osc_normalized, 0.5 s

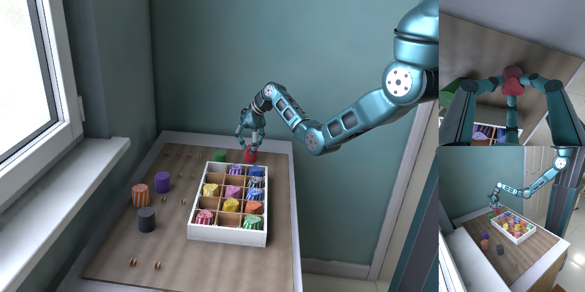R 436 -414 65, 0 0 -100, -97 24 0, 32, tips 0 -23 152, 22 13 152, -21 12 152. Base. Camera 396 817 707, 11 -88 -46, -99 -14 3

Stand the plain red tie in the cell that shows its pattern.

[0.000, 0.000, 0.230, 0.000, 0.000, 0.000, 0.80, 0.000, 0.000, 0.000, 0.000, 0.000, 0.000, 0.000, 0.000, 0.000, 0.000, 0.000, 0.000]
